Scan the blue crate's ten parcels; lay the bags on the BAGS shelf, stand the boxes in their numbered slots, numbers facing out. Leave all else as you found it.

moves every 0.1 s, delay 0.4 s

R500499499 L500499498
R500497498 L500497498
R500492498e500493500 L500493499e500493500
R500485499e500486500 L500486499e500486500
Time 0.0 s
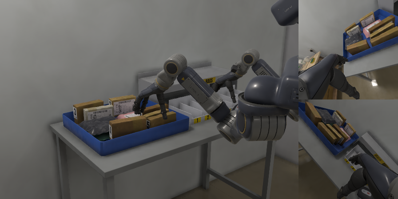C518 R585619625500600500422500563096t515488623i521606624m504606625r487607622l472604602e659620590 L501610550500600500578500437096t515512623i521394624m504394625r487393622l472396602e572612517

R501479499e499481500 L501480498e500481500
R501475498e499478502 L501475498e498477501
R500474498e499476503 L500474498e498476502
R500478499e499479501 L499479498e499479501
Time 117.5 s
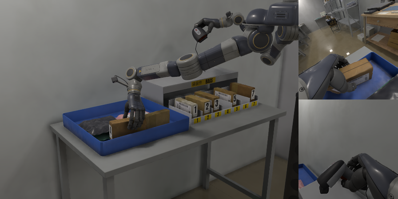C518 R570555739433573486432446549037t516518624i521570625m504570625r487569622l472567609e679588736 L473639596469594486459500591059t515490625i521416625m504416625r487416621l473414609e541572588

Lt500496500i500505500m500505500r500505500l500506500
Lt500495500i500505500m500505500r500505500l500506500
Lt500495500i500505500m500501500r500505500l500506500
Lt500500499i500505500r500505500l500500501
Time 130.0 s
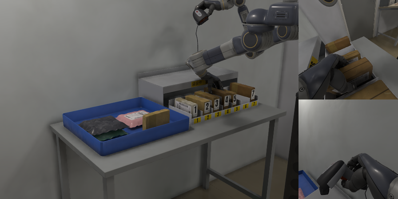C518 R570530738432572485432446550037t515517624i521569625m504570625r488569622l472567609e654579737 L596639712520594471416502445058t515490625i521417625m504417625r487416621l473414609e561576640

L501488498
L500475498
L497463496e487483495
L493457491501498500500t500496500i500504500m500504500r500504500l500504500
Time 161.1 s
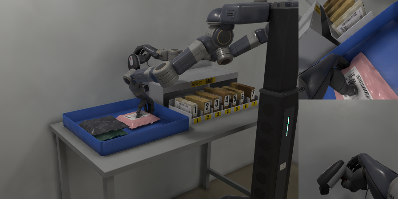C518 R482586717430559541457420541037t515517624i521569625m504570625r487569622l472567609e604582712 L492658674486598489422482440061t515502624i521426625m504426625r488422622l474416611e517584604

Li500507500m500506500r500505500
Li500507500m500506500r500506500
Li500508499m500506499r500506500
Li500508499m500506499r500506500
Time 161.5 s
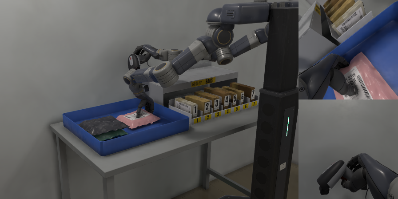C518 R482586717430559541457420541037t515517624i521569625m504570625r487569622l472567609e604582712 L492658674486598489422482440056t515502624i521430626m504432626r488427622l473409609e517584604

Li500508499m500506499r500506500
Li500506500m500505500r500506500
Li500506499m500505500r500506499
Li500507499m500505500r500506499
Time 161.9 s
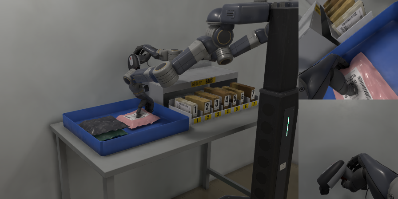C518 R482586717430559541457420541037t515517624i521569625m504570625r487569622l472567609e604582712 L492658674486598489422482440051t515502624i521436626m504437626r488432622l473409609e517584604

Lm500505500r500506500
Li500505500m500505500
Li500505500m500505500r500505500
Li500506499m500504500r500506499
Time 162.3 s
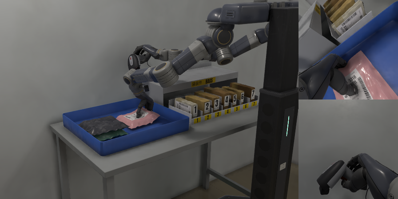C518 R482586717430559541457420541037t515517624i521569625m504570625r487569622l472567609e604582712 L492658674486598489422482440043t515502624i521443626m504445625r488440622l473410609e517584604

Lt500491501i499505498m500501499r500507499
Lt501480501i499508497m500503498
Lt501471499i499511495m500504497l500501500
Lt501472498i499511495m500506497r500502500
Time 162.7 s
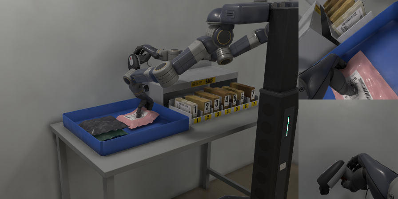C518 R482586717430559541457420541037t515517624i521569625m504570625r487569622l472567609e604582712 L492658674486598489422482440038t515502624i521448626m504451626r488446622l472410609e517584604

L502500500t502472495i498510495m500505498l500501500
Rr501494498 L502501500t502476495i498506497l500502501
Lt502479495
Lt502481496i499506497
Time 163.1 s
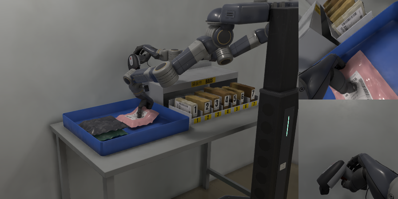C518 R481586717430559541457420541037t515517624i521569625m504570625r487569622l472567609e604582712 L492658674486598489422482440021t515491625i521456623m504455624r488452621l472410609e517584604

Ll500499500
Lt502482496i500508496m501502499
hold
R503498500 L502498499t501482496
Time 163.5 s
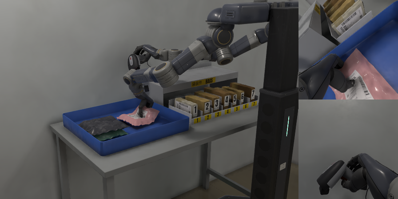C518 R482586717430559541457420541037t515517624i521569625m504570625r487569622l472567609e604582712 L492658674486598489422482440005t515478623i520459622m504458623r488453622l472412610e517584604

R505495501 L501494499
R508490504 L499488498
R512484508 L498480496
R517479511 L496473495
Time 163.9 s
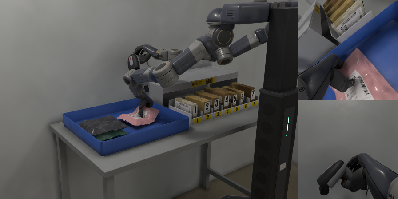C518 R482586717430559541457420541037t515517624i521569625m504570625r488569621l472567609e604582712 L492658674486598489422482440005t515478624i520458623m504457623r488453622l472412610e517584604

R520475512 L494465494e493484494
R521472513 L493459494t501482495e492480493
R521471513 L493457493e492480494
R521472513 L493455493e493480495
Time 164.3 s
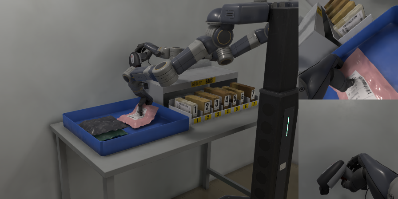C518 R484582719430559541457420541037t515517624i521569625m504570625r488569621l472567609e606583715 L491653673486598489422482440004t515476624i520458623m505457623r488453622l472412610e516583603

R521472514 L495452496e492478497
R521471514 L500452501500500499500e492479500
R521471514 L509453513501499498500e491481506
R521471513 L517456525502499498500
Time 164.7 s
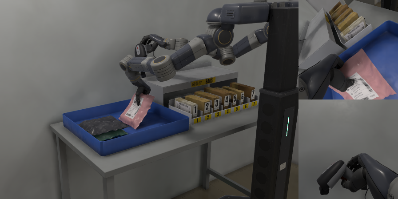C518 R492571725430559541457420541037t515517624i521569625m504570625r488569621l472567609e611585722 L488637670486598489422482439004t516476623i520457623m505457623r488453622l472412610e514575599

R521472513 L524460533502499497500
R521473514e507491514 L527462538502499497500
R519475512 L528463539503499497500
R516479509 L526466537503499497500e491486525
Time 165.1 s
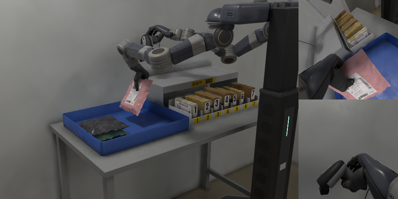C518 R501559731430559541457420541037t515517624i521569625m504570625r488569621l472567609e615584728 L488616671488599490422484439003t516475623i520457623m505457623r488453622l472412610e511566598

R512485506 L521474528502499497500
R508490503 L514482517502499498500
R504495501 L507491507
L503497502
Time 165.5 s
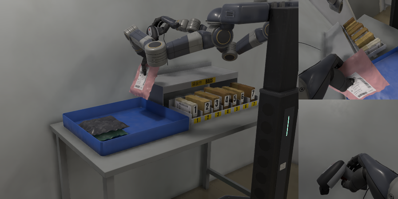C518 R509548737430559541457420541037t515517624i521569625m504570625r488569621l472567609e618580734 L498599688492599494423490437003t516475623i520457623m505457623r488453622l472412610e506561607

L502499500500500500500
Rt502529493r501495499
hold
R503499500
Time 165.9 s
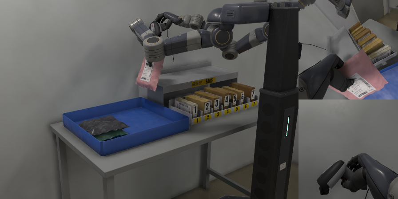C518 R512543739430559541457420541037t515517624i521569625m504570625r488569621l472567609e619579736 L504591696495600496423494436003t516475623i520457623m505457623r488453622l472412610e504558613

hold
hold
hold
hold
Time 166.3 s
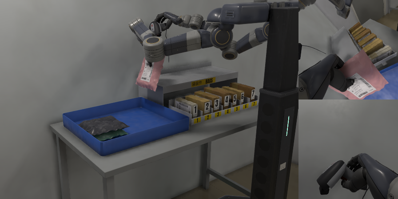C518 R512543739430559541457420541037t515517624i521569625m504570625r488569622l472567609e619579736 L505591697495600496423494436003t516475623i520457623m505457623r488453622l472412610e504558613

hold
hold
hold
hold
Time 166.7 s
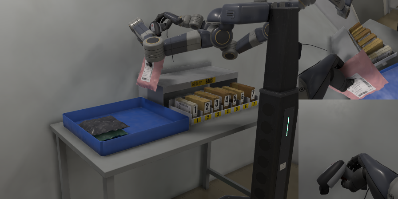C518 R512543739430559541457420541037t515517624i521569625m504570625r488569622l472567609e619579736 L505591697495600496423494436003t516475623i520457623m505457623r488453622l472412610e504558613

R508494504 L502489500
R516489510 L503478502
R527482517 L507470508501501502500e496482511
R535478523 L512467516503501503500e496481515
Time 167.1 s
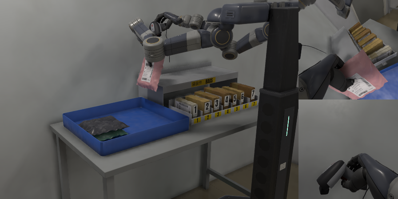C518 R512543739430559541457420541037t515517624i521569625m504570625r488569622l472567609e619579736 L505591697495600496423494436003t516475623i520457623m505457623r488453622l472412610e504558613

R539475526 L519471528506502504500e497485519
R539474527 L524480537508503506500e498491524
R538475526 L527488542509503507500e499495527
R536476524 L527493543509503507500e500496527
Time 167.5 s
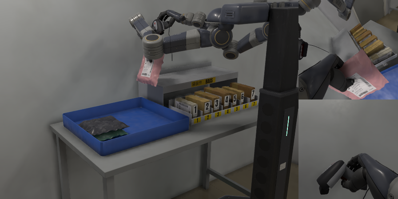C518 R518540743431559541457420541037t515517624i521569625m504570625r488569622l472567609e622579739 L505584698495600497423494437003t516475623i520457623m505457623r488453622l472412610e503553615

R528481518e518492512 L526498542509503507500e501499528
R519487511e513493508 L524504538509502506500e503503526
R510493505 L519516527506501505500e503509519
R504498500 L512528515502500505500e502510511
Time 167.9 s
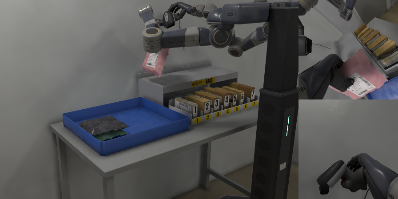C518 R534529755430559541457420541037t515517624i521569625m504570625r488569622l472567609e632576746 L514575714487599508421494439003t516475623i520457623m505457623r488453622l472412610e503549625

L507535508496498507500
L506536504492497509500
L508533504492497509500
L510530505492497509500
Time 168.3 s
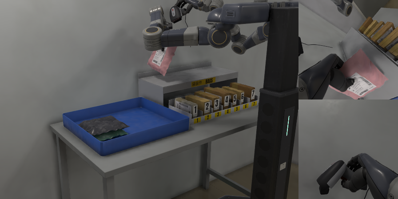C518 R543523761430559541457420541037t515517624i521569625m504570625r488569622l472567609e638573750 L523576730479596519420494441003t516475623i520457623m505457623r488453622l472412610e503550635

L510526505494497507500e505497519
L510523505496498505500
L510521505496498505500
L511521506496498505500
